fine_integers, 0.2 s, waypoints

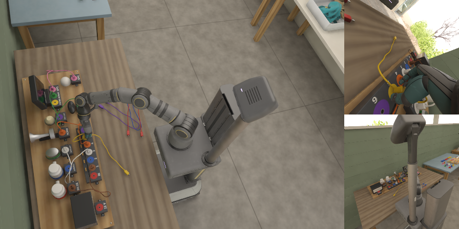R 538 -167 63, 21 6 -98, -8 100 5, 16, tips 13 19 105, 12 60 106, 5 36 63. Base. Camera 539 504 1556, -29 -40 -87, -93 31 17
53813,-16654,6318,-1113,29276,798,1638,1338,1896,10476,1223,6009,10579,500,3579,6280,0,0,0

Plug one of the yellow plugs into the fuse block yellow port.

53371,-16684,6294,-1097,28815,942,1573,1296,1952,10493,1197,5902,10584,460,3690,6531,20,39,6
